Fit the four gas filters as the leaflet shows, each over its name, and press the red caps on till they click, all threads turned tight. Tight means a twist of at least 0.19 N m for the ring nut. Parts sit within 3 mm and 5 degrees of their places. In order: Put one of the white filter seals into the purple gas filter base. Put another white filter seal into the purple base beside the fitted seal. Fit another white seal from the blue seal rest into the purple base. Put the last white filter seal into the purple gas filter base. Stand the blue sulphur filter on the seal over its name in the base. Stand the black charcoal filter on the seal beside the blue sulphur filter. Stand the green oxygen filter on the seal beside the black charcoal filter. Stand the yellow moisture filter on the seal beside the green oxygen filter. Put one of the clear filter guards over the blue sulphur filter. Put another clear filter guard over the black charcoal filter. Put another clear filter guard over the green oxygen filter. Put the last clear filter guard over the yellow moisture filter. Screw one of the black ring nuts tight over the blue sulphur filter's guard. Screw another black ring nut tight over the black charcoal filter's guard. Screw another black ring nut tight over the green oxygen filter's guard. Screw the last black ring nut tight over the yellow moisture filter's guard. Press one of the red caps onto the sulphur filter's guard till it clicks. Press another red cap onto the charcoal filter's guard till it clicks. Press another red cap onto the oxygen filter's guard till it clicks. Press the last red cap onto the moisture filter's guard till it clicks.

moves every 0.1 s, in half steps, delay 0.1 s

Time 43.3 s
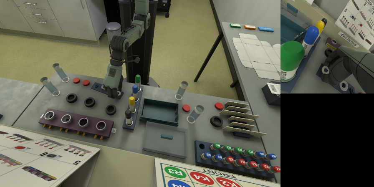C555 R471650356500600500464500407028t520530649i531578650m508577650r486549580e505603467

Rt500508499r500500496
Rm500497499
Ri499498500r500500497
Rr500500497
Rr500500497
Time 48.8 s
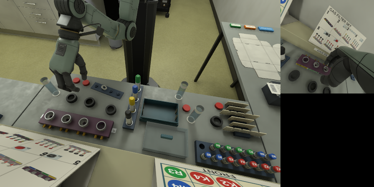C555 R441602333500600500464500407042t520525649i530586650m508586650r486548580e482596423

B502500513
B502500522
B503500530
R504500500 B505500538
B506500544
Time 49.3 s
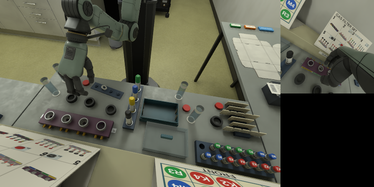C555 R452602328500600500472500404042t520525649i530586650m508586650r486548580e485596421

B506500550
B506500555
B507500560
B508500562
R502500500 B508501565
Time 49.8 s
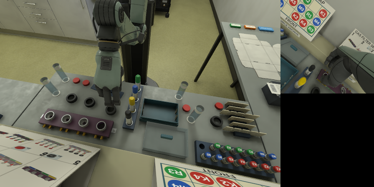C555 R485602318500600500492500400042t520525649i530586650m508586650r486548580e497596416

B508501565
B508501564
B507501562
B507501560
B507501557
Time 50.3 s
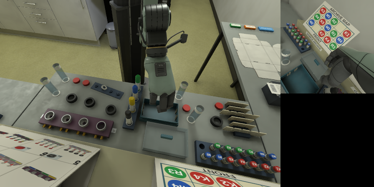C555 R526602315500600500517500401042t520525649i530586650m508586650r486548580e513596413

B506501551
B505500545
B505500539
B504500533
R498498500 B503500525
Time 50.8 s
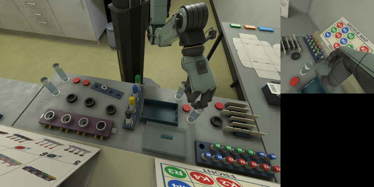C555 R555602319500600500534500406042t520525649i530586650m508586650r486548580e526596413

B502500516
R496500498 B501500508
hold
hold
hold
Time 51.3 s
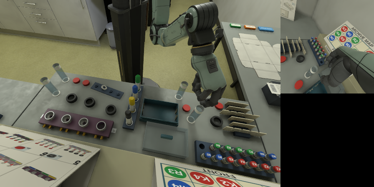C555 R561602320500600500538500408042t520525649i530586650m508586650r486548580e529596414

hold
hold
Rt500498500i500503501m500498499
Rt500489502i498514503m499484490
Rt500475501i495528501m499471470
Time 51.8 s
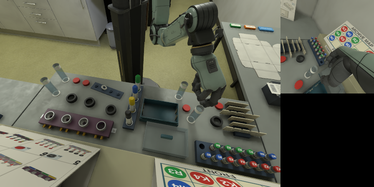C555 R561602320500600500538500408043t520525649i530588651m508585649r486548580e529596414

Rt500467499i494533498m499472454
Rt500472497i493524496m502482457
Ri494512497m502493474
Rm500499487
Rm500500492
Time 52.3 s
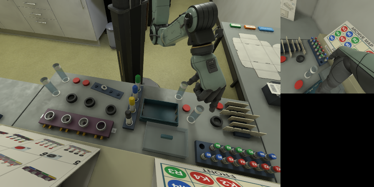C555 R561602320500600500538500408081t520488648i521624649m508552596r486548580e529596414

Rt500504501i499500500
R491490505t500508501i499496501m500500498
R475478511498500502500t500511501i500493502
R450480520496502504500t500511500i500490501
R425490531493502507500t500511500i500490501
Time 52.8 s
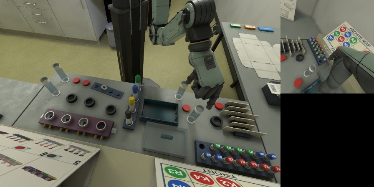C555 R557599322499600498538499408070t520497649i520620650m508553590r486548580e529596414

R412502538491502509500t500511500i500490500
R408510539491502511500t500510499i500490500
R410518538493502511500t500510493i500490499
R412524538493504513500t501512485i500490493
R412526536493504513500t501510482i500490487
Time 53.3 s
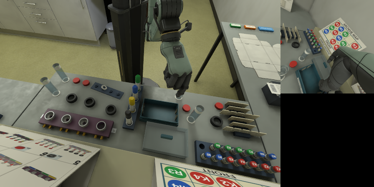C555 R532601332491599491536495407044t520514645i520603650m508553590r486548580e521600427

R412528536493502513500t501504490i502490484
R409530530494502515500t501503493i501497492
R408532525494504515500i502496492
R410534520496504515500t501504497i500500501
R409534518498504514500t499500500i500500499
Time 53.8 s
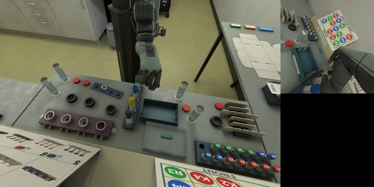C555 R506609340479596484534493406029t522523629i522590632m508553590r486548580e519603444

R410534520496504515500i500501500
R410536524496502515500t499500502i500497497m500500499r500500499
R413536528498502514500t500502501i500495498m500499496r500500496
R415538532498504516500t501500499i500499498m500499500r501500500
R417540536498504516500t501500499i500501500m500500501r500500501
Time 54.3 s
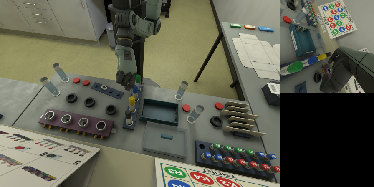C555 R481618346466592482533494406026t521524630i522588631m508552587r486549577e520604452

R418540538500504516500t501499499i500501499
R422544541500504514500
R425548545500502514500
R429552546502502516500
R437556545502504516500
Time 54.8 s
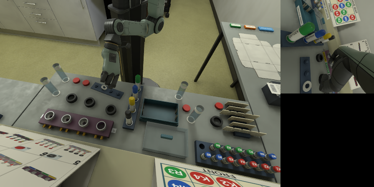C555 R458631358454587482531497405027t522524629i522589630m508552589r486549579e525603458

R452552538501504512500
R471544525
R485528512
R494510503
hold
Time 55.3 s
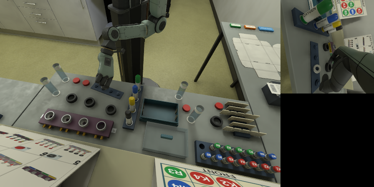C555 R448642365448584483530500404028t522524629i522589630m508552589r486549579e528603459

hold
hold
R502512500
R502526502500502502500
R502534502
R502536500
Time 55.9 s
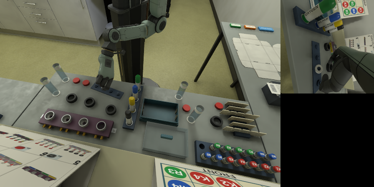C555 R448644365447583484529500404028t522524629i522589630m508552589r486549579e529603460

R500534500
R500530500
R500518500
hold
hold
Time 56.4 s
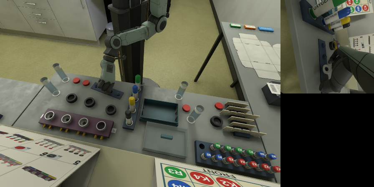C555 R448653365447583484529500404028t522524629i522589630m508552589r486549579e529603460

Rt500502500i500498500
Rt500505500i501495500
Rt500505500
Rt500505499i501495500
Ri500495500
Rt500502500i500495500
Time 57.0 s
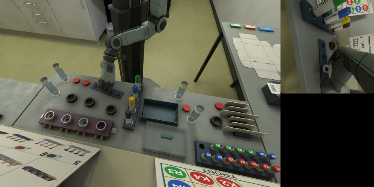C555 R448653365447583484529500404019t522529629i523583630m508552589r486549579e529603460

Rt500502500i500495500
Rt500502500i501495500
Rt500503500i501495500
Rt500500499i500499500
Rt500503499i500498499m500500497r500500497
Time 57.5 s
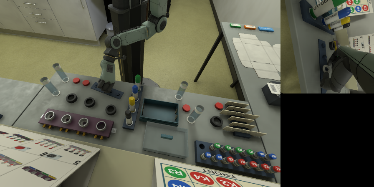C555 R448652365447583484529500404015t522531629i524578631m508552589r486549579e529603460

Ri500498498m500500496
Rt501504499i501495498r500500496
Rt500503499m500500496r500500497
Rm500500496r500500497
Rr500500497
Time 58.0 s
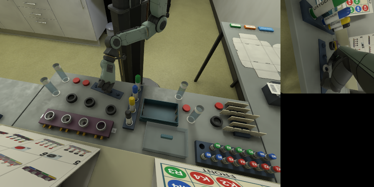C555 R448652365447583484529500404014t523532629i523578631m508552584r486549575e529603460

Rm500500496r500501497
hold
R500496500501500494500m500500497r500501497
R498492500505500487500m500501498r500501498
R496488498506500481500
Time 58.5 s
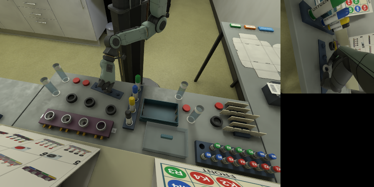C555 R449652365450585485529500404014t522532629i523578631m508553579r486550570e529603460

R496486498507500473500
R496488498509502471500
R496490498511500469500
R496492498511500469500
R496492498509500469500
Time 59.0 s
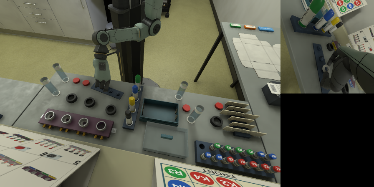C555 R449649365473596492529500404015t522532629i523578631m508553578r486550570e519604451

R498494498509500471500
R498494500509500471500
R498496500507500477500
R496498500504500485500
R498498500503500492500
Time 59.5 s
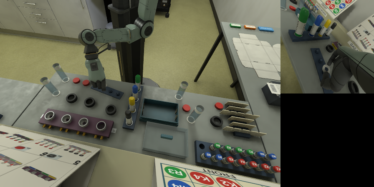C555 R449648365497600499529500404015t522532629i523578631m508553578r486550570e507602443

hold
hold
hold
R501480494500502500500
R502462484500506500500
R507456453500514500500
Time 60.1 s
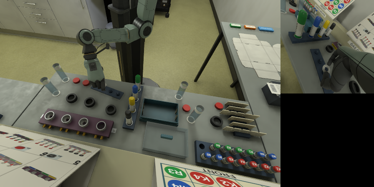C555 R449647365500600500528500404015t522532629i523578631m508553578r486550570e505602442

R511462422500524500500
R511470406500530500500
R511476402498532502500
R513484400498532502500
R513488398498532500500
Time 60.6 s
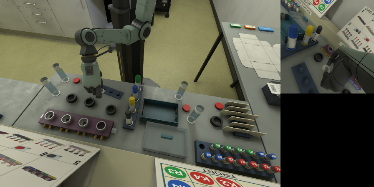C555 R452637345500600501506501400015t522532629i523578631m508553578r486550570e503600434

R513494398498532500500
R513498398498532500500
R513504400498532502500
R513510406498530502500
R510518428498522502500
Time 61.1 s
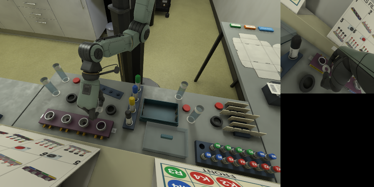C555 R455636317500600501476501403015t522532629i523578631m508553578r486550570e501596419

R505522453498512502500
R502516480496506500500
hold
R500500502
hold
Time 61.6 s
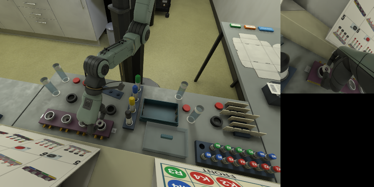C555 R457640305500600500464500407015t522532629i523578631m508553578r486550570e501593412

R500502500
R498514498
R496526498
R498528500
R500522500i500496499
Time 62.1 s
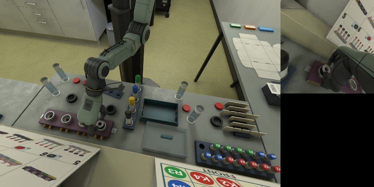C555 R456643305500600500465500406015t522532629i523578631m508553578r486550570e500593412

R500514500t500501500i500499500
R500506500t500499500i500501500
hold
Rt500498500i500502500
Rt500497500i499505500m500499504r500499504
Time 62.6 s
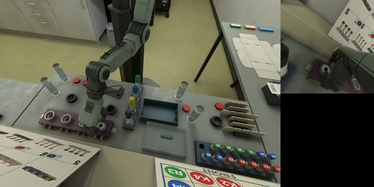C555 R456646305500600500465500407015t522531629i523579631m508553578r486550570e501593412

Rt500494500i499507499m500500507r500499506
Rt500492500i499508499m500500507r500499507
Rt500495499m500500507r500499506
hold
R500492500
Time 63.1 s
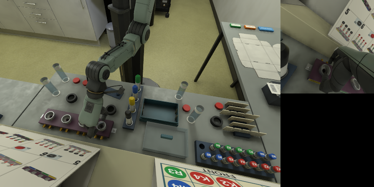C555 R456646305500600500465500407028t522523629i522588630m508553586r486549577e501593412

R500478500m500500502r500500501
R500458500m500500501
R500438500
R500426500
R500424500502500500500
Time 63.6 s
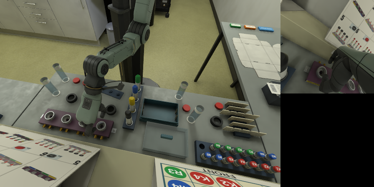C555 R456637305500600499464499407028t522523628i522589630m508553589r486548579e500593412

R500434500
R500452500
R500470500
hold
hold
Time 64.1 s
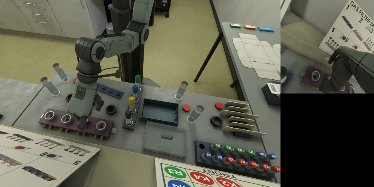C555 R456622305500600500464500407028t522523628i522589630m508553589r486548579e499591408

hold
hold
Rt500500502i500502503m500500501
Rt500495510i500509512m499501514
Rt500482518i502522518m498514538
Rt501470517i506530515m499548555
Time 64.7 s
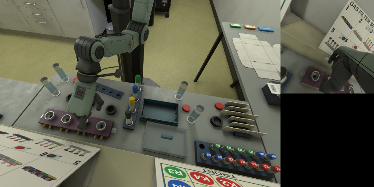C555 R456622305500600500464500407034t522521635i522595639m507552598r486548579e499591408

Rt499471509i506523507m501564544
Rt498482502i507510502m502557522
Rt497493499i504505499m502532503
Rt498497499m501513499
Rm500505499
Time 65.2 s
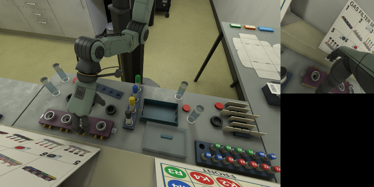C555 R456622305500600500464500407114t520489648i530622650m508622650r486548579e499591408

Rm500502500
Rt500499500
R504494504t500508502i501498500m500495501
R511482509500504500500t500512502i501495500m500491501
R518474518500508500500t500515501i500493499m500489500
R525474525500512500500t500511500i500495498m500489500
